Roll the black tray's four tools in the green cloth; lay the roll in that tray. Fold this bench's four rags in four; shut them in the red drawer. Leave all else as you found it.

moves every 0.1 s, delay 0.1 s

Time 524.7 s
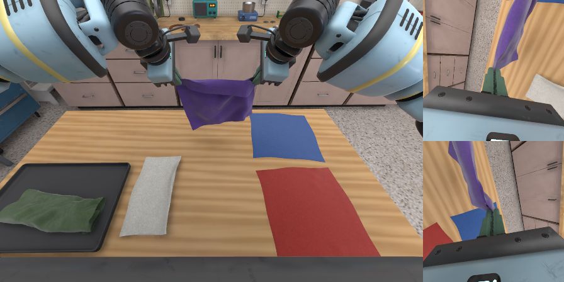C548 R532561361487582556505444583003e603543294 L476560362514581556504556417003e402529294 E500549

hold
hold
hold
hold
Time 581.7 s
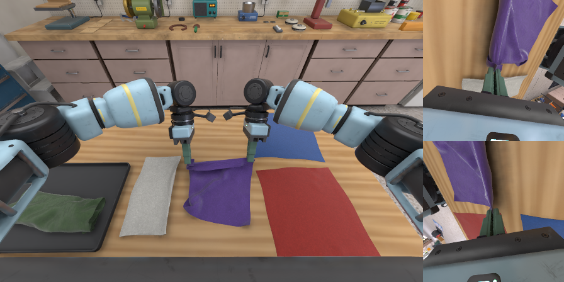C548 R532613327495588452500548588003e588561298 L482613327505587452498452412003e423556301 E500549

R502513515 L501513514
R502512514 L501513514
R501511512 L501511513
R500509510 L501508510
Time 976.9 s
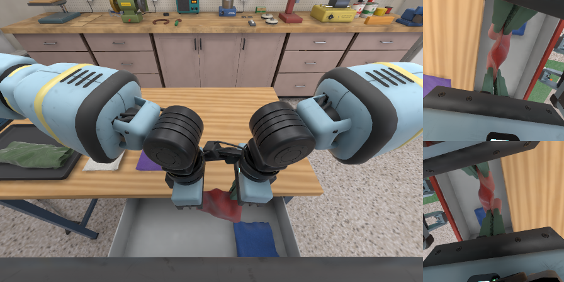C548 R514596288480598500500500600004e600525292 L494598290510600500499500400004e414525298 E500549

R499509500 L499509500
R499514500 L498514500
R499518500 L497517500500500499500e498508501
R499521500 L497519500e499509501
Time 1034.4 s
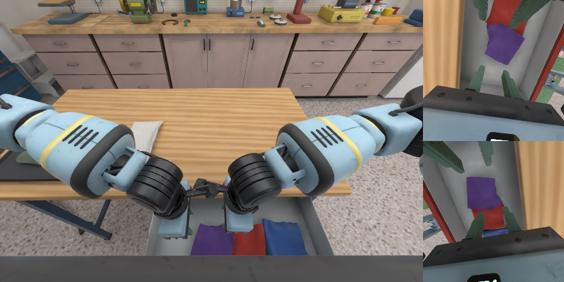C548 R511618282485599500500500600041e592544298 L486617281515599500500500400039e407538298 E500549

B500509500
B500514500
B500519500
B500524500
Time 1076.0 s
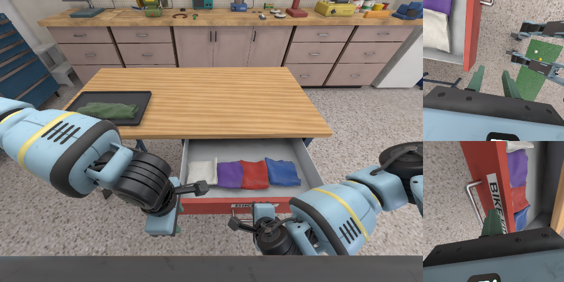C548 R535640294500580560500440580000e602569290 L479615282510599500499500400039e402536295 E500549

hold
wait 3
R501500501
hold
hold
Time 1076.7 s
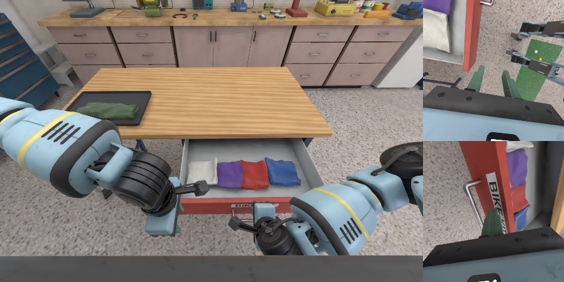C548 R536640294500580560500440580000e602569289 L479615282510599500499500400039e402536295 E500549

hold
R500500501
R500501503
R499501505
R499501507
R499501508501500500500
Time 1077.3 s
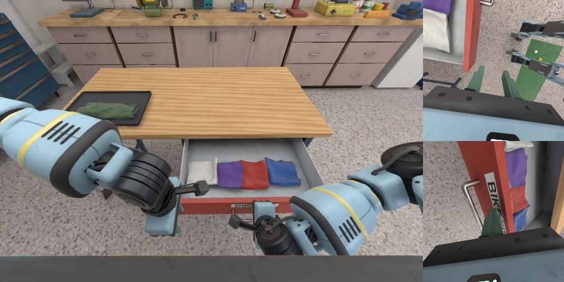C548 R536641296500580560500440580000e603569290 L479615282510599500499500400039e402536295 E500549

R500501511
R500501516
R500501521502501500500
R500501524503501500500
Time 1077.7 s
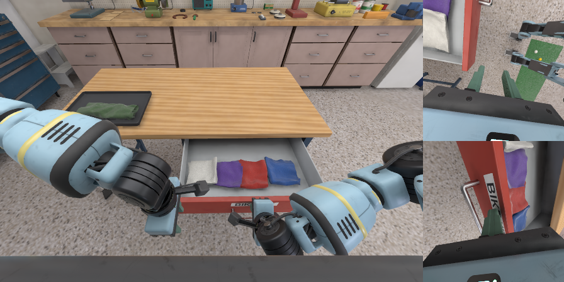C548 R535641299500580560500440580000e603568290 L479615282510599500499500400039e402536296 E500549

R500501525e499493503
R501501527503500499500
R501501528
R501501529503501500500
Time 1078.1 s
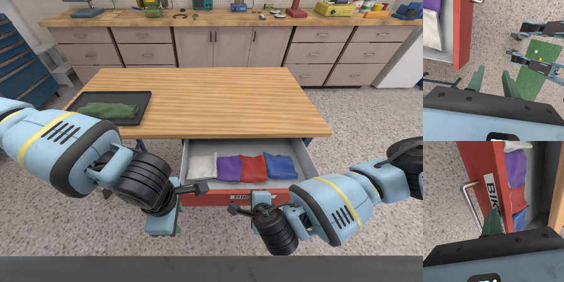C548 R535641306500579562499438579000e603565291 L479615282510599500499500400039e402536296 E500549

R501501531
R501501534503501500500
R502500536503501500500e497492504
R502500536504501500500e496492504
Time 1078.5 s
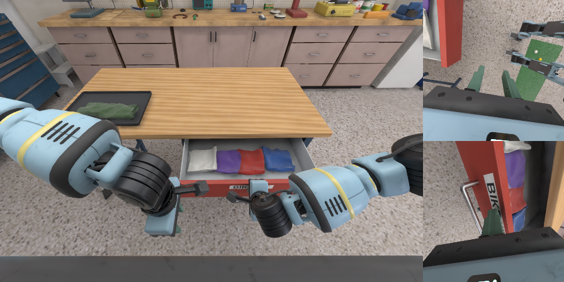C548 R535641316499577563499437577000e603562292 L479615282510599500499500400039e402536296 E500549

R502500537
R502500538504501500500
R503500538
R503500538504502499500
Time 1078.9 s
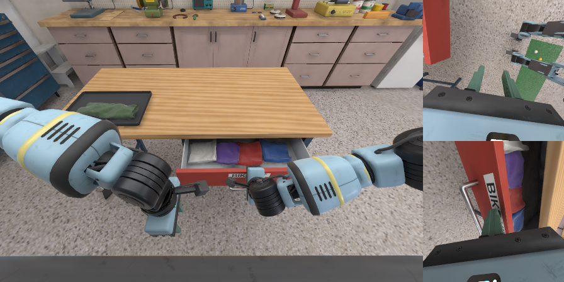C548 R535641328499575566499434575000e602561293 L479615282510599500499500400039e402536296 E500549

R503500538
R504500537503502500500e493496504
R504500534503501500500e493496504
R504500533504501499500e493498504
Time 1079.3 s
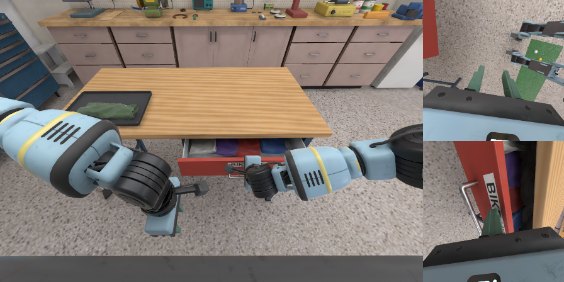C548 R535641341499574567500433574000e600559294 L479615282510599500499500400039e402536296 E500549

R504500531
R505499529503502499500
R505499527
R505499525503502500500
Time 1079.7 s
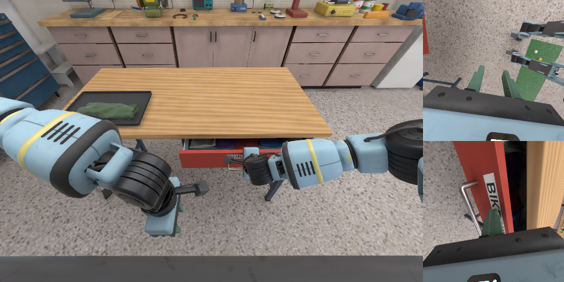C548 R535641350499573569499431573000e597559295 L479615282510599500499500400039e402536295 E500549

R505499524
R505499523503502499500
R505499522
R506499521503502499500
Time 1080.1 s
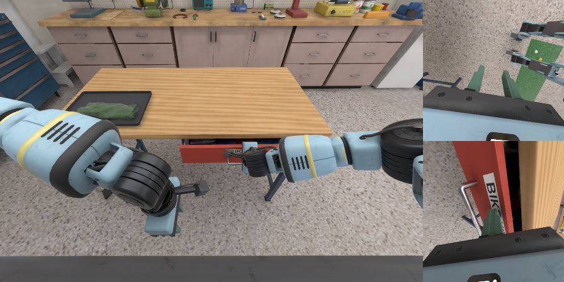C548 R534641356499572570499430572000e596560296 L479615282510599500499500400039e402536295 E500549

R506499519
R506499517
R506499514
hold
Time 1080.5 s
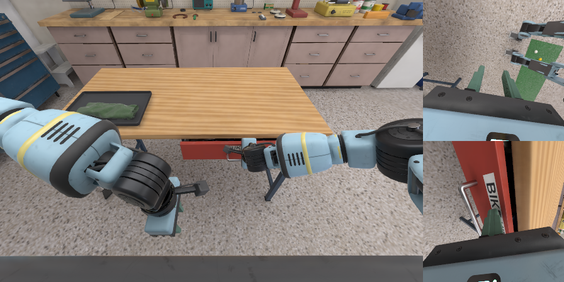C548 R534641361498571570499430571000e595560296 L479615282510599500499500400039e402536295 E500549

R506499509
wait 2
R506499510
R506499512e496498502
R506499513e496498502
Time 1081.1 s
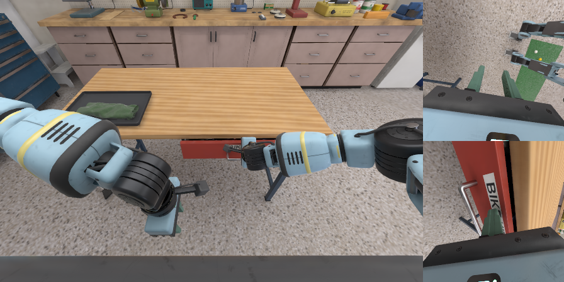C548 R534641362498571570499430571000e594560297 L479615282510599500499500400039e402536295 E500549

R506499513e497499502
R506499513
R506499513
R506499513
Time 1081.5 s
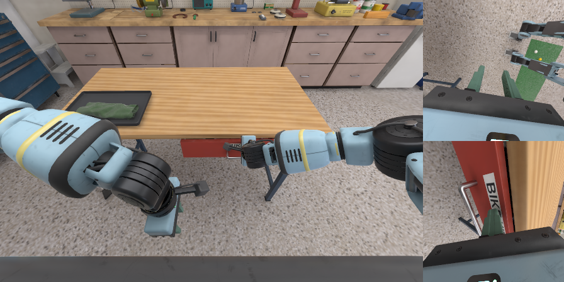C548 R534641363498571570499430571000e593559297 L479615282510599500499500400039e402536295 E500549

R507499514
R507499514
R507499513
R507499513
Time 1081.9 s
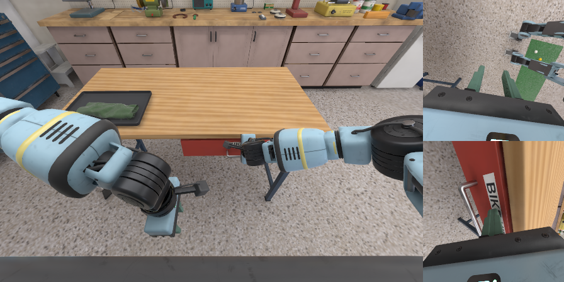C548 R534641365498571570499430571000e592559297 L479615282510599500499500400039e402536295 E500549

R507499513
R507499514
R507499513
R507499513
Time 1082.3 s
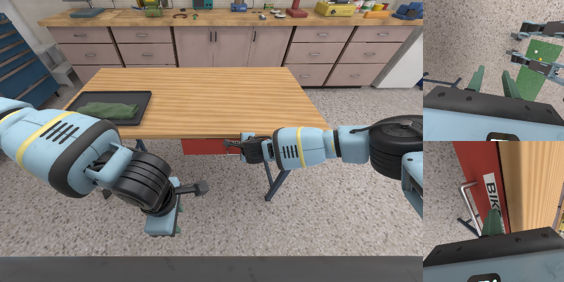C548 R534641367498571570499430571000e592559297 L479615282510599500499500400039e402536295 E500549

R507499513
R507499514
R507499515
R508499517
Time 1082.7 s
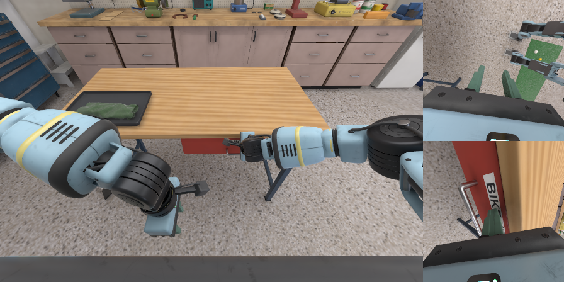C548 R534641368498571570499430571000e591559298 L479615282510599500499500400039e402536296 E500549

R500502502500500500500
hold
hold
hold
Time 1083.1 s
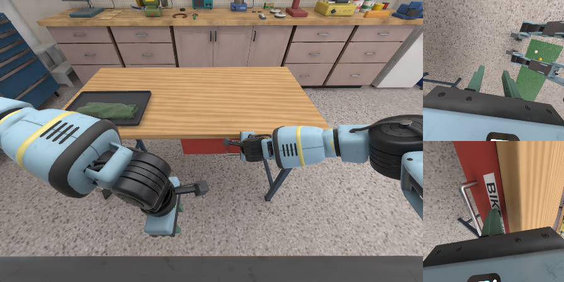C548 R534641367498572570499430572000e591559297 L479615282510599500499500400039e401536295 E500549

hold
hold
R501501499
R501500495500501500510
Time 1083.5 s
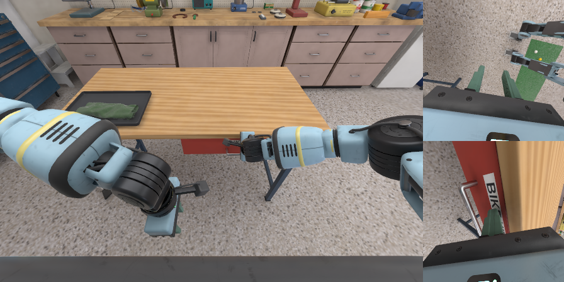C548 R534641367498571570499430571000e591559297 L479615282510599500499500400039e402536295 E500549

R500498489499502500506
R500495485
R501494481499501499500
R501494479499501499511e508492498
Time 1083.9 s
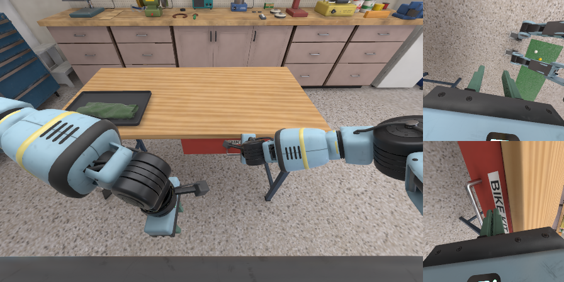C548 R534639360500572569500431572002e594559296 L479615282510599500499500400039e402536295 E500549

R501491476498501500500e510490498
R503489473496500500524e514488496
R505487467494500500500e517486494
R506483463493500500536e518483493
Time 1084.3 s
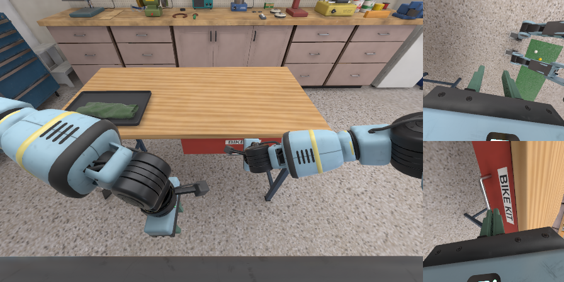C548 R536635349500576565500435576012e600554295 L479615282510599500499500400039e402536295 E500549

R507483461492500500500e518484493
R507483462492500500519e518484492
R508485464492500500500e518487491
R508485466492500501507e517486490
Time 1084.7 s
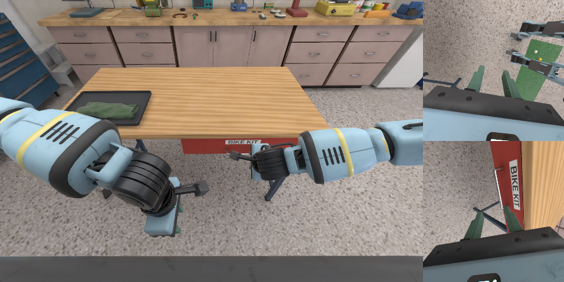C548 R540627331500583555500445583051e607547291 L479615282510599500499500400039e402536295 E500549

R510488466491500501500e518487489
R511486467491500502506e519486487
R511489467491499502500
R510489471492499502500
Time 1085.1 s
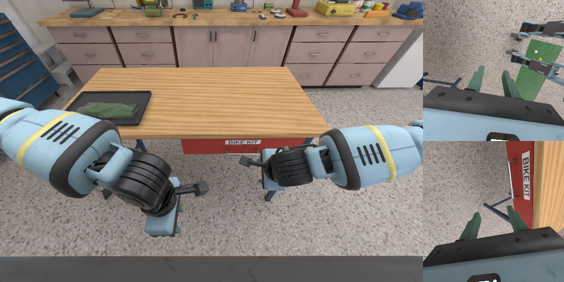C548 R544622318498589545501455589058e616542285 L479615282510599500499500400039e402536295 E500549

R508491477494500502500
R506494484495500502500
R503497492
R501499498499500500503
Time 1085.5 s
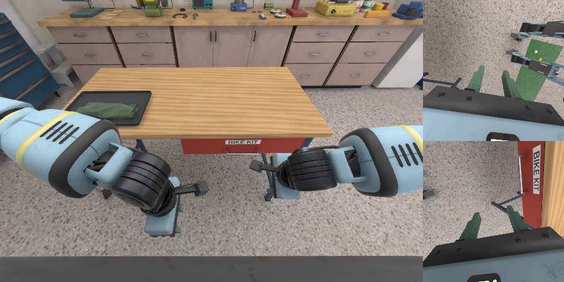C548 R546619311495592539501461592058e621540281 L479615282510599500499500400039e402536295 E500549

hold
hold
R500500500
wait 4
R500500499
hold
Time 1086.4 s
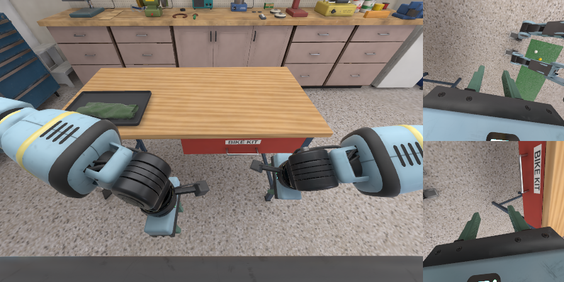C548 R546619311495592539501461592061e620540281 L479615282510599500499500400039e402536295 E500549

hold
hold
hold
hold
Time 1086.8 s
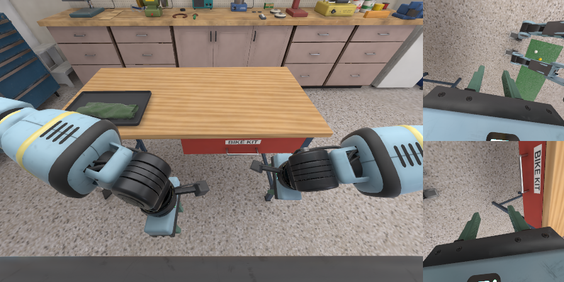C548 R546619310495592539501461592061e621540281 L479615282510599500499500400039e402536295 E500549

hold
hold
hold
hold
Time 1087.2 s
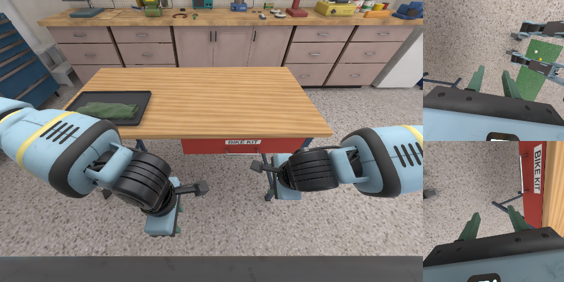C548 R546619310495592539501461592061e621540281 L479615282510599500499500400039e402536295 E500549

done
